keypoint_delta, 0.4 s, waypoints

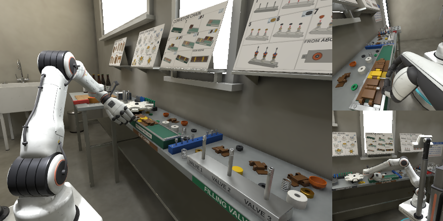R -173 321 989, 63 72 29, 42 0 -91, 0, tips 25 52 154, 27 78 157, 9 64 89, -14 61 80, -31 59 72. Base. Camera 364, 0 25 97, 100 -1 0

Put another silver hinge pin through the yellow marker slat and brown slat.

R505501503501498500501498500t501507497i501492496m500500500r500500500l501500500 B500500500
